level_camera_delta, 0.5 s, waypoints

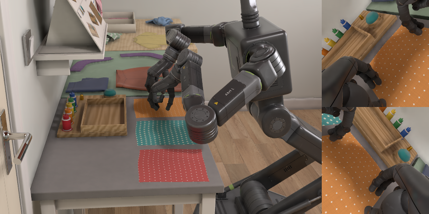R -8 663 1801, 0 100 0, -90 0 -44, 26, tips 15 26 125, 24 67 126, 6 67 125, -10 40 66, -21 39 59. L 8 662 1633, 1 100 1, 97 0 -25, 26, tips 15 -26 124, 23 -67 125, 6 -68 125, -10 -40 66, -21 -39 60. Base. Camera 1478, 0 38 93, 100 0 0

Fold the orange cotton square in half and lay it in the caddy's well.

R501522500500500500501t500500500i500500500m500500500r500500500l501500500 L500523500500500501501t500500500i500500500m500500500r500501499l500500500 B500500500
